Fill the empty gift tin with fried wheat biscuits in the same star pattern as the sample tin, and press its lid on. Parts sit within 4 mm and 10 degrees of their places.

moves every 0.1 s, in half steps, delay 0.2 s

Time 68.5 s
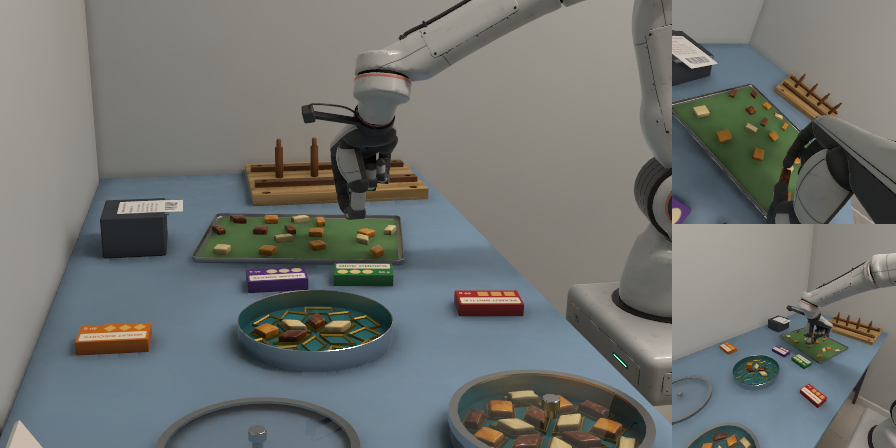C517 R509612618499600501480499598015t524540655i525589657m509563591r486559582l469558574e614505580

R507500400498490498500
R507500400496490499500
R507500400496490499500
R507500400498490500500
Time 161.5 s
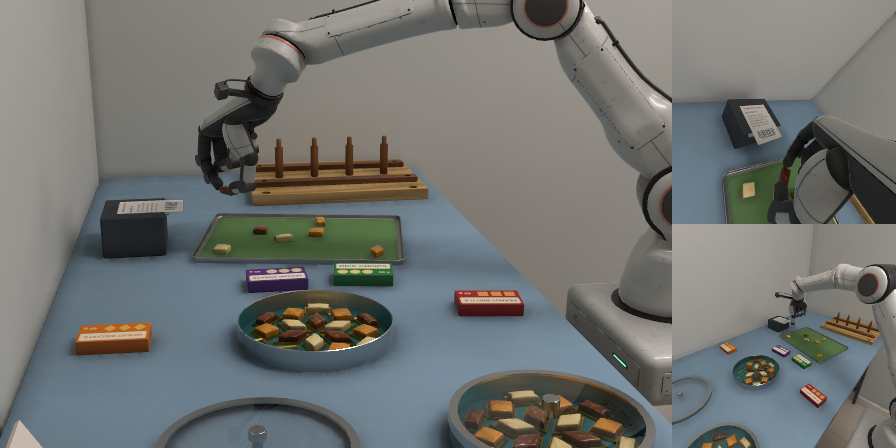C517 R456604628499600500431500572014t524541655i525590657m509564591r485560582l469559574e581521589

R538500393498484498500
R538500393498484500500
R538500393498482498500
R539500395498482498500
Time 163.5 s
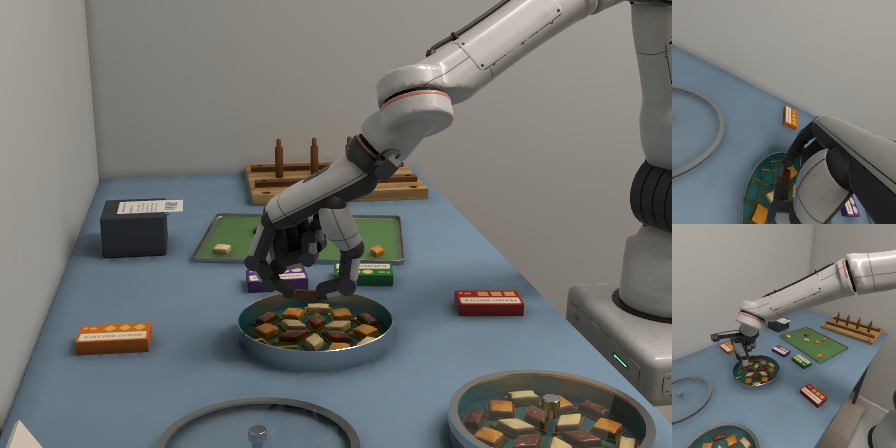C517 R494612518500600500402500518014t524541655i525590657m509563591r485560582l469559574e611506565

R503542495498486500500
R500526500498492500500
R500512502498496500500
hold
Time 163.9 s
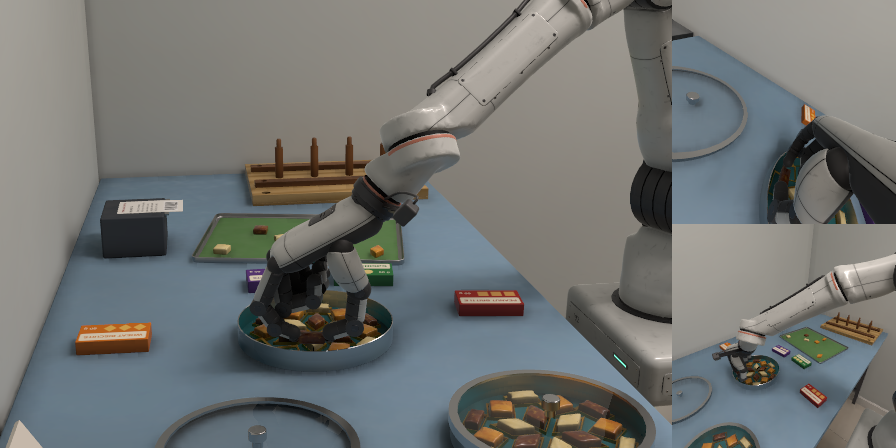C517 R495623514500600500400500507014t524541655i525590657m509563591r485560582l469559574e607508562

hold
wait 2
R501498504
R501498506
hold
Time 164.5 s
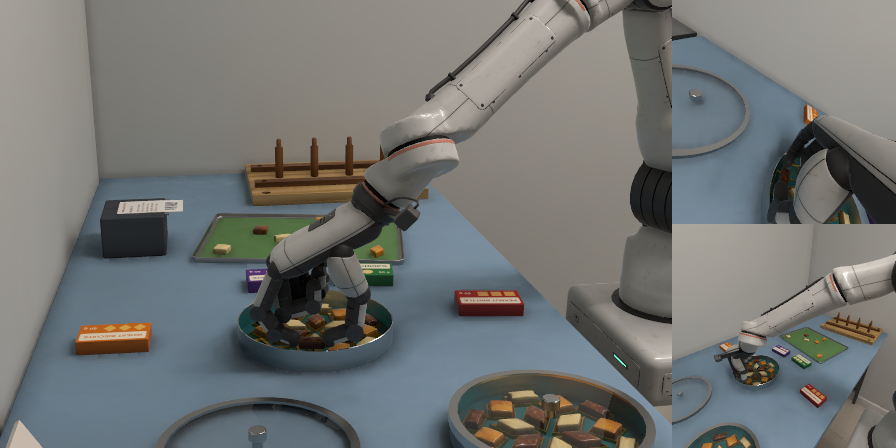C517 R495624514500600499400500506014t524541655i525590657m509563591r485560582l469559574e607508562

hold
hold
R501504504500502500500t500502500i500498499
R501510504500504498500t501500500i500499500
R500510502t500499500i500501500
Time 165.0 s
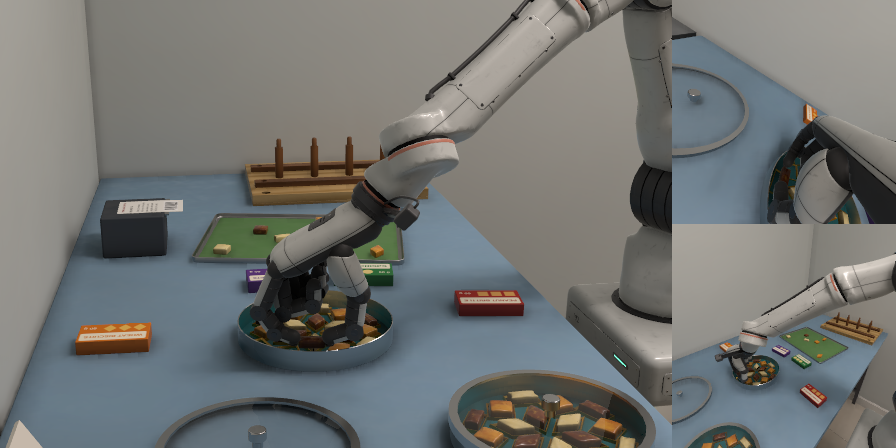C517 R495624515500600499400500506014t524541655i525590657m509563591r485560582l469559574e607508562

Rt500498500i500502500
R502498502t499497500i500503500
R502494502t499496500i499506500m500499506r500497504l500500503
R503486503m500500508r501496505l500499505
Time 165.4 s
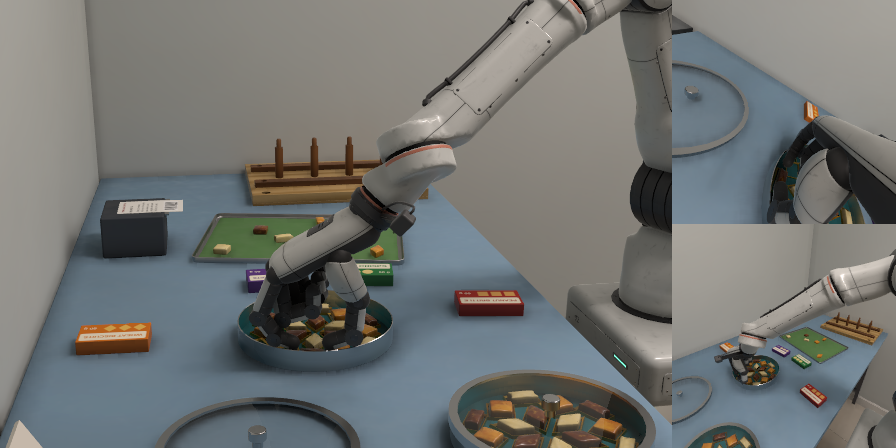C517 R495626515501600499400501508016t524540655i525591657m509563591r485560582l469559574e606509561

R501476506t500498500m500500509r500498509l500499505
R501460514m500499508r500500507l500500504
R500446527t500502500i500498500l501497505
R501442551r500500503l501498504
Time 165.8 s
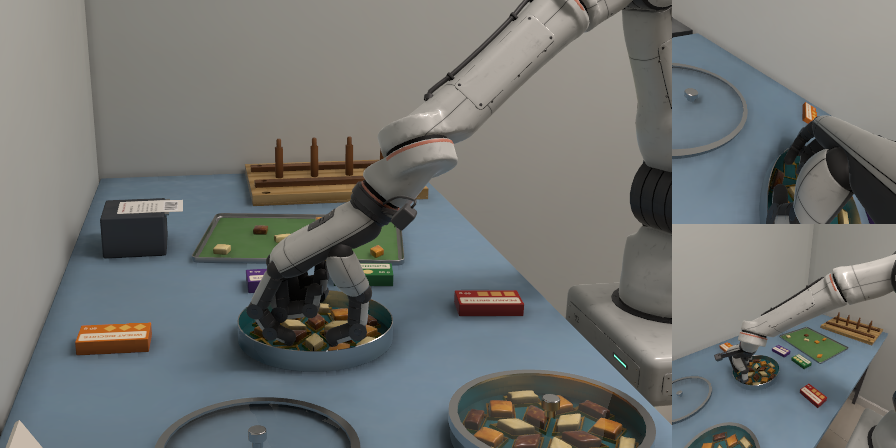C517 R495623515501600499400501508022t524536655i524597657m509563600r486557589l469558579e608507563

R500450576t500502500m500500502r500500502l501498504
R500468594500502500500
R500482602
R500494604
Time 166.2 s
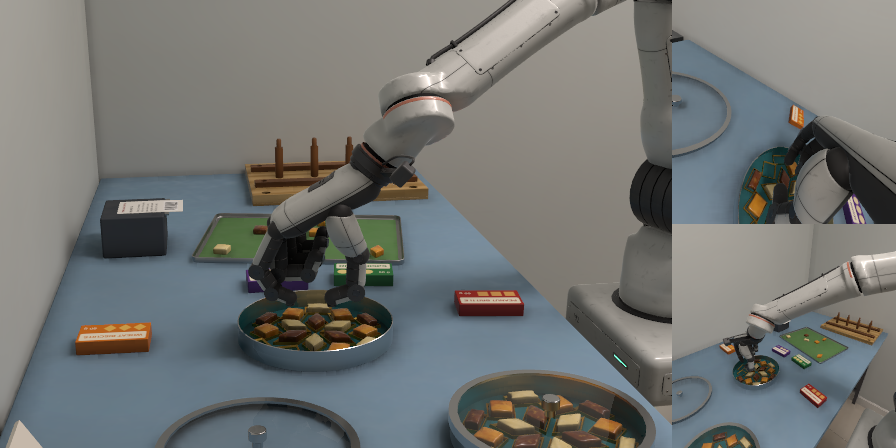C517 R495613525500600499400500508019t524538655i524595657m509562605r486557593l469555583e614505568

R500498602
R500498604
R500498604
R500498604500502500500
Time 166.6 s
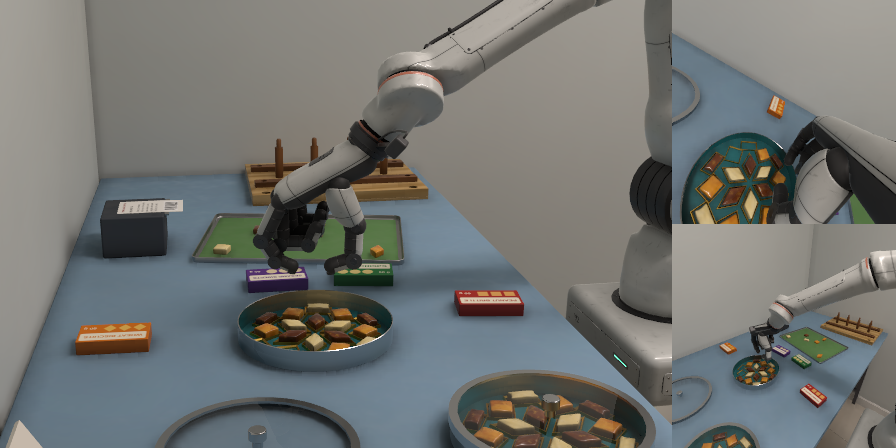C517 R495611550500600498400500508019t524538655i524595657m509562606r486557594l470555585e620503575

R500500602
R498498605502502500500
R498498605
R500500604
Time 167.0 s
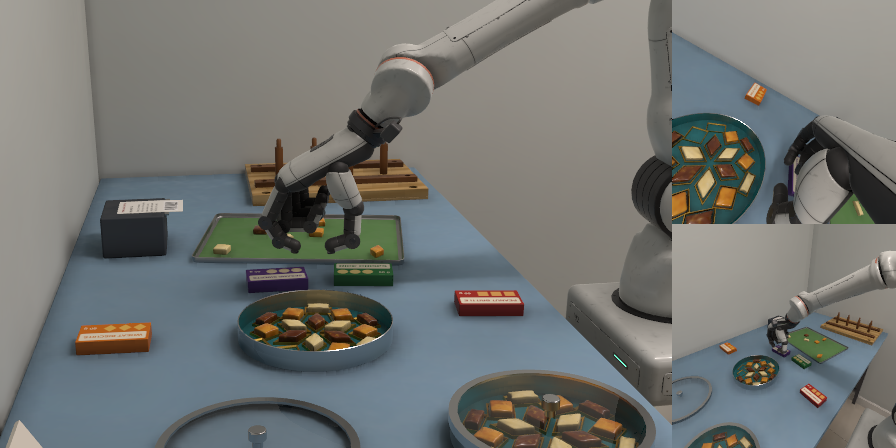C517 R494611572500600498400501509019t524538655i524595657m509562606r486557594l470555585e621503578

R500500602
R500498602
R500498602502502502500
R500498602
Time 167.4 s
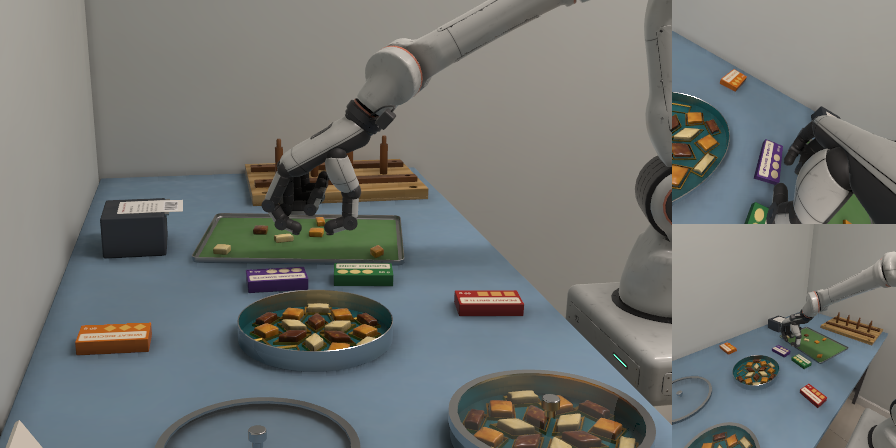C517 R494611595501600498400501509019t524538655i524595657m509562606r486557594l470555585e619504581

R502500602
R500498602
R500502602502502500500
R500506602
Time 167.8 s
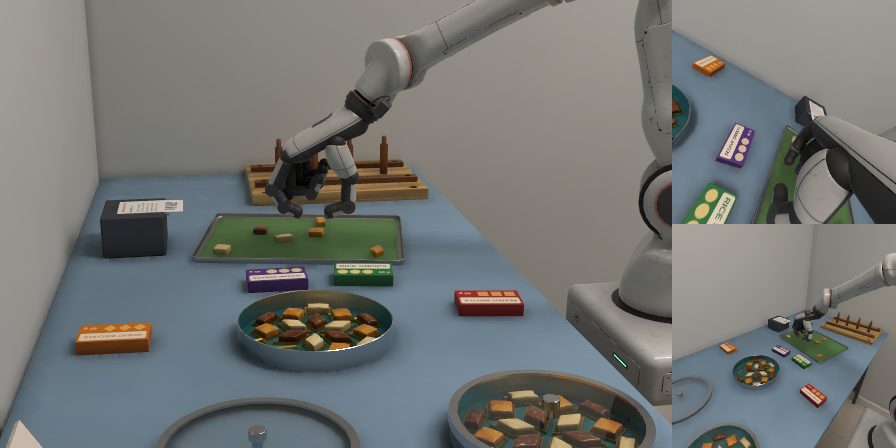C517 R494610617500600498401500510019t524538655i524595657m509562606r486557594l470555585e614505586

R501514600
R501530590
R500544578
R499554553502502500500
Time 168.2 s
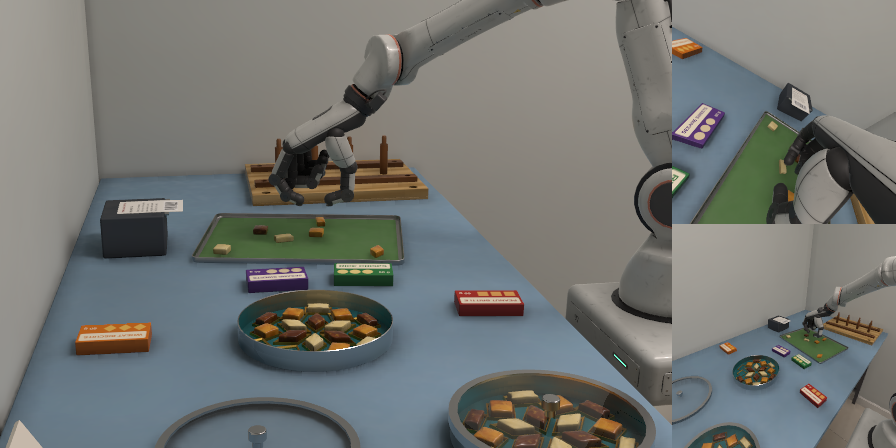C517 R493613639500600498401501511019t524538655i524595657m509562606r486557594l470555585e607508595

R500552529
R502540510502502502500
R502524502
R502510498
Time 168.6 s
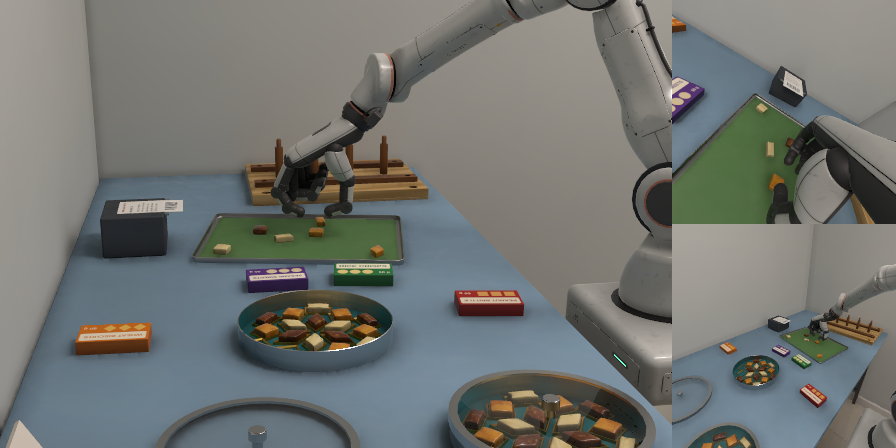C517 R493623649501600498401501511019t524538655i524595657m509562606r486557594l470555585e602511600

hold
hold
hold
hold
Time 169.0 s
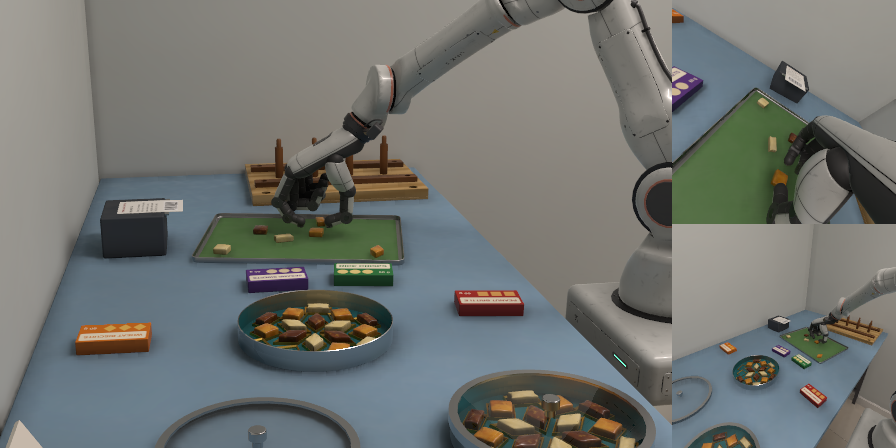C517 R493626650500600499401501512019t524538655i524595657m509562606r486557594l470555585e601512601

hold
R501498496
hold
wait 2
R504508499
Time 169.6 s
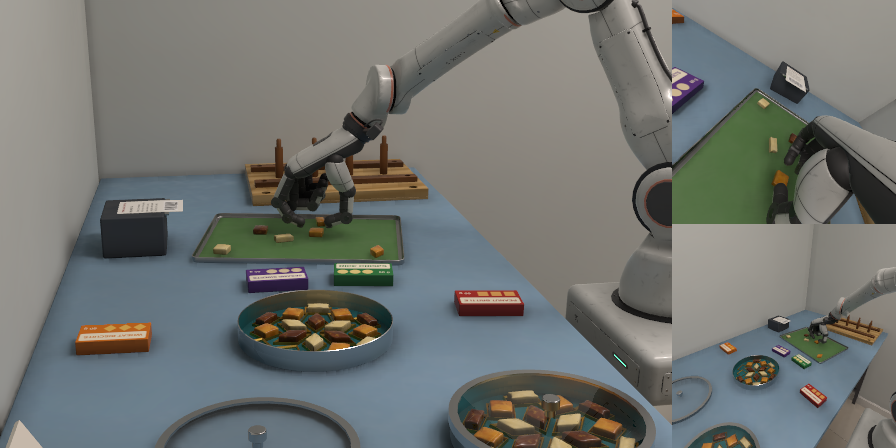C517 R493626649500600499401500512019t524538655i524595657m509562606r486557594l470555585e601512600

R504518499500502500500t500501500i500497500
R502518500t501504500i501495500
R502510500i501495500
R502502500t501504500i501495500
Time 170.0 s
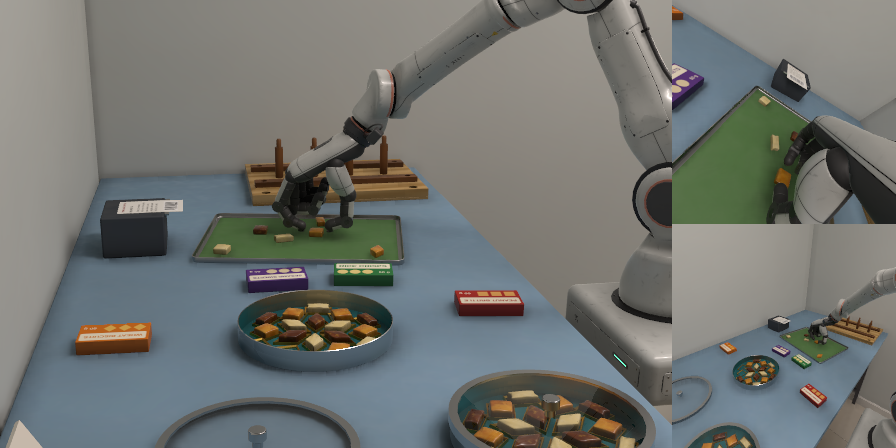C517 R493629649501600499401501513017t524540655i524593657m509562606r486557594l470555585e600512601

Ri500495500
Rt500502500i500495500
Rt499503500i500495500
Rt500503500i501495500
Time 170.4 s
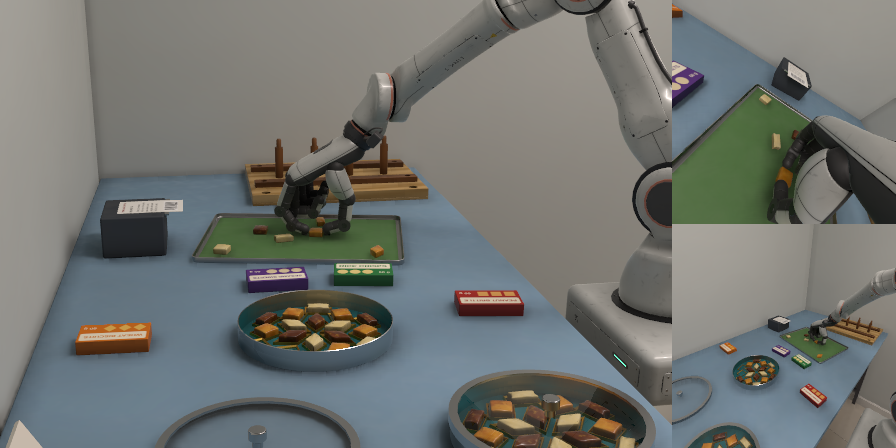C517 R493630649500600499401501513010t525543655i525587657m509562606r486557594l470555585e600513601

Rt500499499i500499499
R502498498t501502498i501497498m500500498r500500498l501501498
R502488498t501503498i501496498m500499495r500500496l501501496
R502474498t500505499r500500496
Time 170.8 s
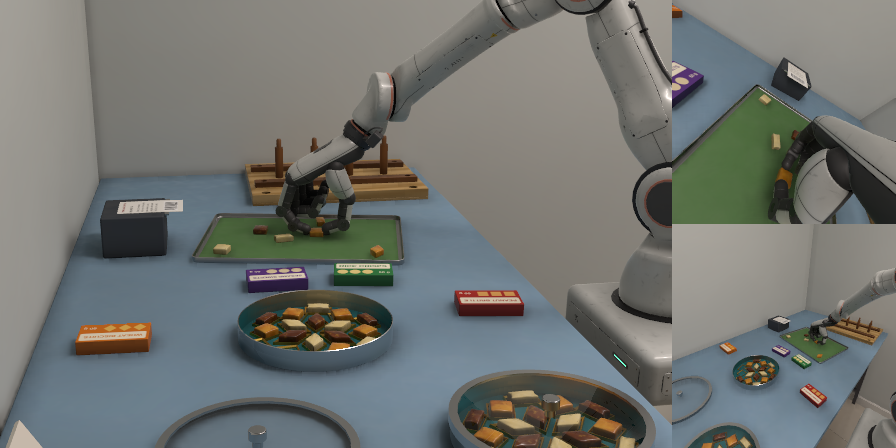C517 R493630649500600499401501513009t524544655i525585657m509562606r486557594l470555585e600513601

R503456493500490502500m500500495r500500496l501501496
R502444481500480502500i500496498m500500495r500500496l501501497
R499434459500472502500r500501496l500501497
R499434437500466500500t501505498m500500496r500501496l500501497
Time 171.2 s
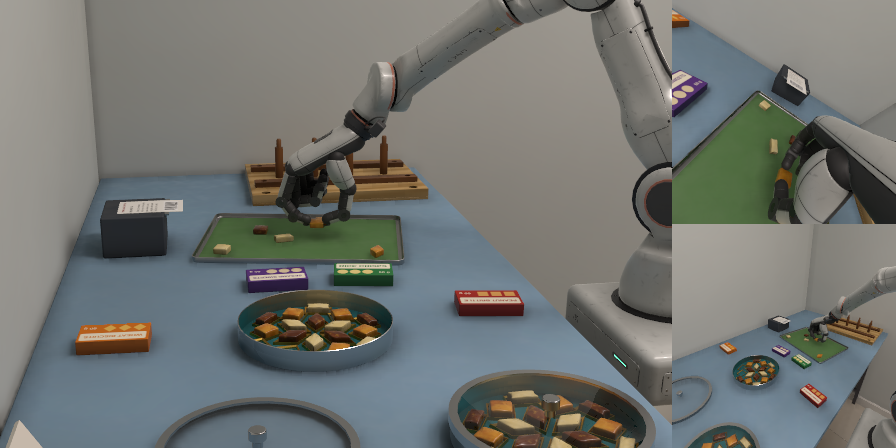C517 R494622647499600500400499506008t524544655i526585657m509561599r486557588l470557579e603511599

R499452420500462500500m500500496r500501496l500501497
R499472408498462500500
R497488400498462500500m500501497r499501497l500501498
R496496398498462500500
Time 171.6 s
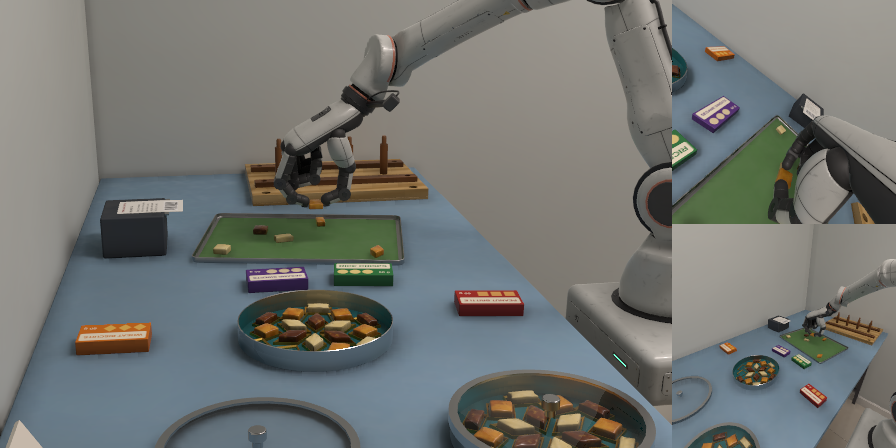C517 R493611631499600500402499479008t525544655i525585657m509561593r486558583l470558575e607508594

R497500400496462501500m500502499r499502498
R499498400496462501500
R498500398496462501500
R497500400496462501500
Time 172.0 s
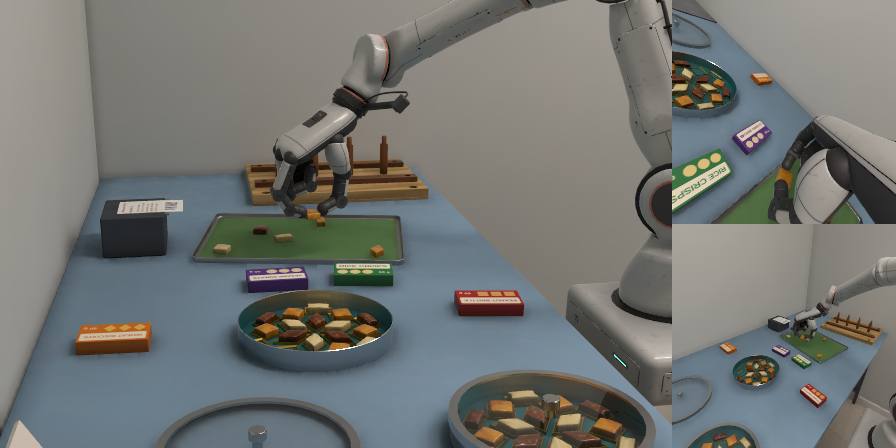C517 R492611610498600500412498453009t525544655i525585657m509563592r485560581l469559574e607508591

R497500400496462501500
R496498398496462501500
R497500400496462501500
R499500400496462501500
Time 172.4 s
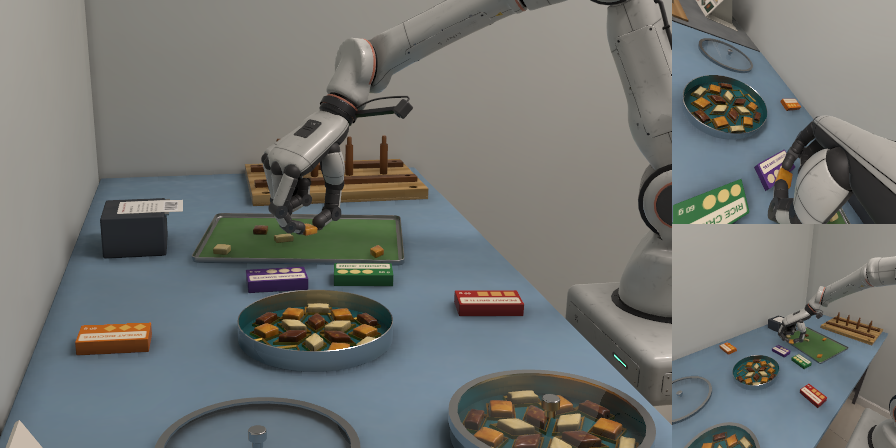C517 R491611589498600499429497430009t525544655i525585657m509563592r485560581l469559574e604508588

R498500398496462501500
R496500398496462501500
R497500400496462499500
R497500400496462499500
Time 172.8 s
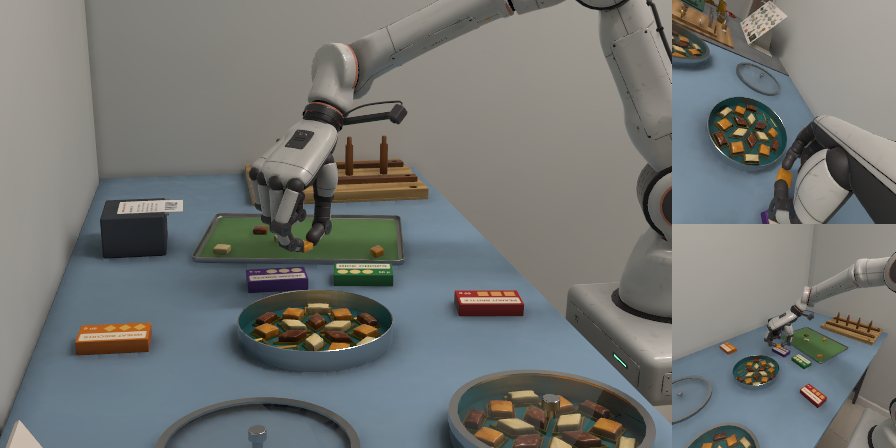C517 R490611567498600497451496413009t525544655i525585657m509563592r485560581l469559574e598510584

R497500400496462501500
R497500402496464501500
R497502402496464501500
R498508404496462501500
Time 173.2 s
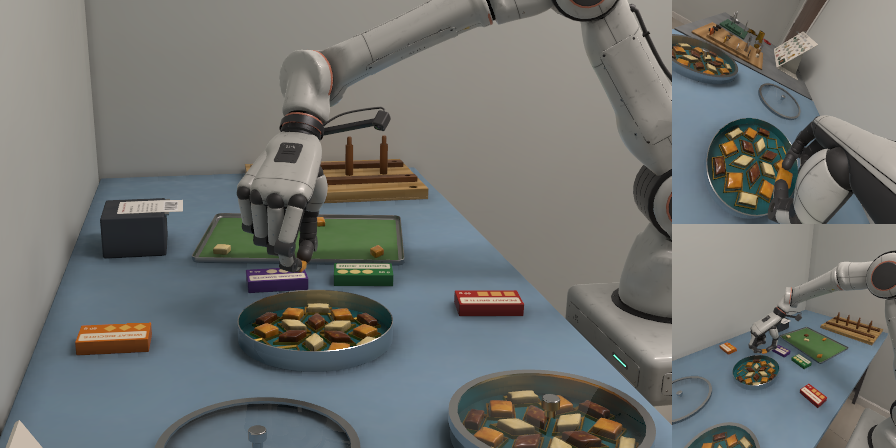C517 R489611546499600496478495403009t525544655i525585657m509563592r485560581l469559574e590514579

R499522408498462498500
R498538416498464498500
R497548441496468499500
R499548467496472501500
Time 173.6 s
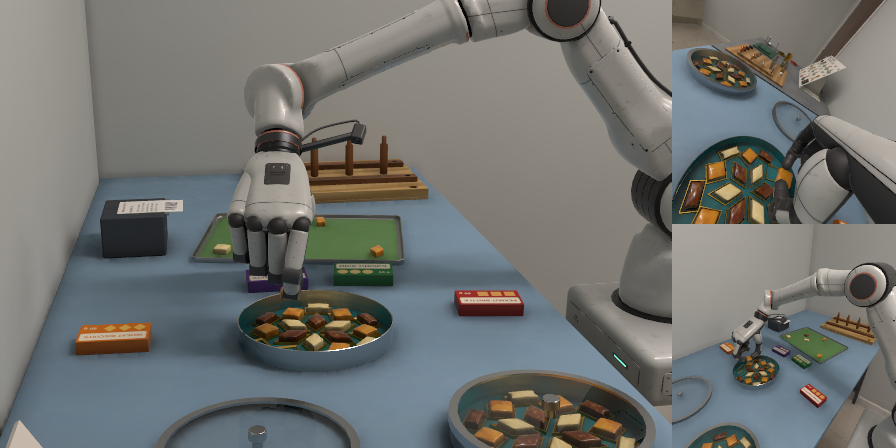C517 R488616526501600495506495400009t525544655i525585657m509563592r485560581l469559574e579522572

R501538487496482501500
R501526496498490500500
R500510502
hold
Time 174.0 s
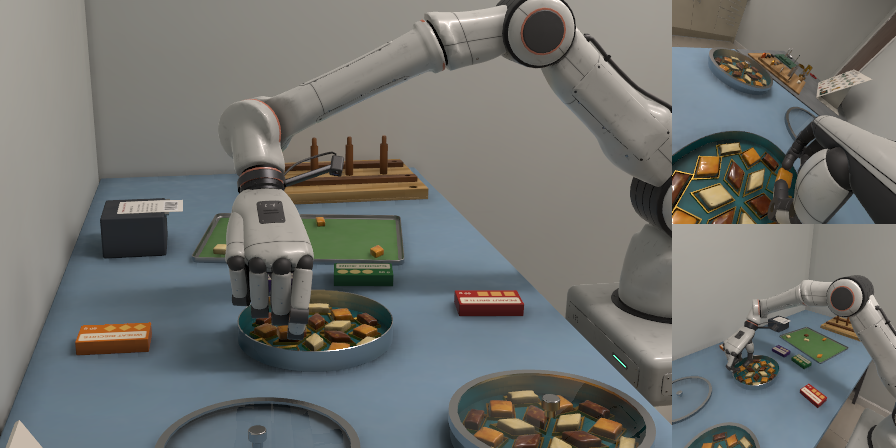C517 R488624521502600494520493402009t525544655i525585657m509563592r485560581l469559574e572528569

hold
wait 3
R501498504
hold
hold
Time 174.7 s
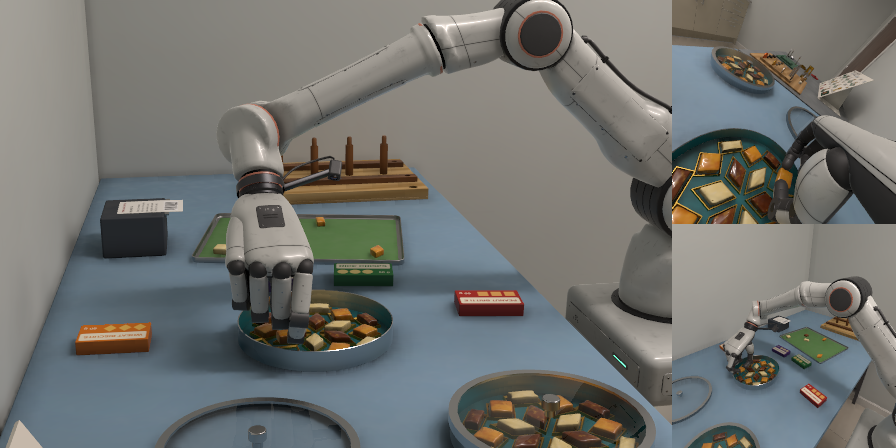C517 R488625521502600493521493402009t525544655i525585657m509563592r485560581l469559574e571529569

hold
R502506502500498500500t500502499i500498499
R502512500500496500500t500499500i500499500
R502510500i500501500
